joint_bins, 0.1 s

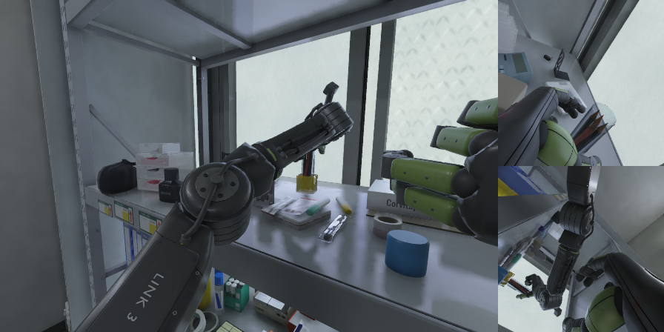R joints 157 44 -102 128 -132 20 -173, 345 35 1465, 92 39 9, -39 92 0, 54, tips 15 12 125, 24 81 126, 6 82 125, -10 40 66, -21 39 60. L joints 127 12 -118 31 64 -74 133, 731 328 1450, 90 9 -43, 10 -100 0, 66, tips 15 -6 125, 24 -87 126, 6 -87 125, -10 -40 66, -22 -39 59. Torso joints 464. Camera 96 57 1494, 78 61 -14, 62 -79 0

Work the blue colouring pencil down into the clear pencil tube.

128 128 128 128 128 128 128 143 128 128 128 128 128 128 128 128 128 128 128 128 128 128 128 128 128 128 128 128 128 128 149 128 128 128 128 128 128 128 128 128 128 128 128 128 128 128 128
